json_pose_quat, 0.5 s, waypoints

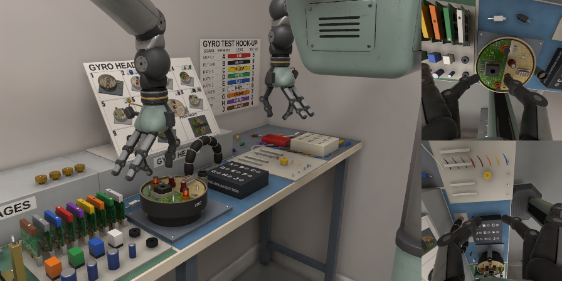R 379 -322 202, 0 0 -100, -100 3 0, 36, tips 0 -28 144, 23 101 130, 0 26 147, -23 101 131. L 438 135 147, -1 -2 -100, 1 -100 2, 43, tips 0 31 145, 23 -103 129, 0 -30 146, -23 -103 129. Base. Camera -134 651 427, 60 -75 -28, -78 -63 0
{"right": {"position": [0.379, -0.322, 0.202], "rotation": [0.002, 0.696, -0.718, 0.001], "gripper": 0.036, "thumb": [0.000, -0.028, 0.144], "index": [0.023, 0.101, 0.130], "middle": [0.000, 0.026, 0.147], "ring": [-0.023, 0.101, 0.131]}, "left": {"position": [0.438, 0.135, 0.147], "rotation": [0.008, 1.000, 0.004, -0.003], "gripper": 0.043, "thumb": [0.000, 0.031, 0.145], "index": [0.023, -0.103, 0.129], "middle": [0.000, -0.030, 0.146], "ring": [-0.023, -0.103, 0.129]}, "base": [0.000, 0.000, 0.000]}

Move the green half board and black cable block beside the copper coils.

{"right": {"index": [0.023, 0.103, 0.129], "ring": [-0.023, 0.103, 0.128]}, "left": {"position": [0.430, 0.133, 0.097], "rotation": [0.006, 1.000, -0.022, -0.004], "gripper": 0.044, "thumb": [0.000, 0.032, 0.145], "index": [0.023, -0.102, 0.129], "ring": [-0.023, -0.102, 0.129]}}
